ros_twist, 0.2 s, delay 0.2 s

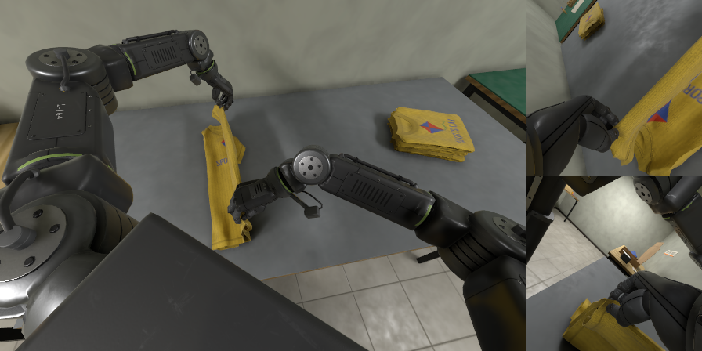R 259 173 118, -20 21 -96, -66 69 29, 0, tips 14 40 101, 19 50 105, 3 47 105, -11 43 102, -23 45 92. L 556 461 118, -15 26 -95, -66 69 29, 0, tips 10 -43 100, 18 -50 105, 3 -52 106, -11 -45 102, -23 -46 92. Base. Head 30 55. Camera 116 39 561, 49 28 -82, 50 -87 0

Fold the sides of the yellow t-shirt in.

right_twist: {linear: {x: 0.024, y: -0.024, z: -0.050}, angular: {x: 0.02, y: 0.01, z: 0.00}}
right_gripper: {position: 0.000}
right_thumb: {thumb_x: 0.000, thumb_y: 0.000, thumb_z: 0.000}
right_index: {index_x: 0.000, index_y: 0.000, index_z: 0.000}
right_middle: {middle_x: 0.000, middle_y: 0.000, middle_z: 0.000}
right_ring: {ring_x: 0.000, ring_y: 0.000, ring_z: 0.000}
right_little: {little_x: 0.000, little_y: 0.000, little_z: 0.000}
left_twist: {linear: {x: 0.022, y: -0.022, z: -0.051}, angular: {x: 0.01, y: 0.01, z: 0.00}}
left_gripper: {position: 0.000}
left_thumb: {thumb_x: 0.000, thumb_y: 0.000, thumb_z: 0.000}
left_index: {index_x: 0.000, index_y: 0.000, index_z: 0.000}
left_middle: {middle_x: 0.000, middle_y: 0.000, middle_z: 0.000}
left_ring: {ring_x: 0.000, ring_y: 0.000, ring_z: 0.000}
left_little: {little_x: 0.000, little_y: 0.000, little_z: 0.000}
cmd_vel: {linear: {x: 0.000, y: 0.000}, angular: {z: 0.00}}
head: {pan: 0.00, tilt: 0.00}
